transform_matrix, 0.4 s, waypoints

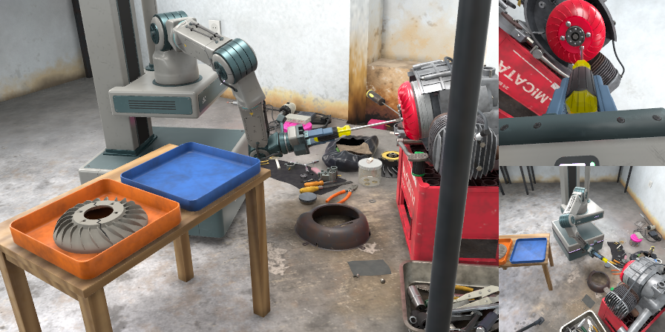R 570 -72 351, 97 12 19, -7 -63 78, 31. Base. Camera 746 -1589 952, -25 87 -42, 97 25 -6
matrix: -0.214 -0.073 0.974 0.570 0.770 -0.627 0.122 -0.072 0.601 0.776 0.191 0.351; gripper: 0.031
base: 0.000 0.000 0.000

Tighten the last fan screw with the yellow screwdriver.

matrix: -0.221 -0.055 0.974 0.573 0.765 -0.629 0.138 -0.073 0.605 0.775 0.181 0.353; gripper: 0.021
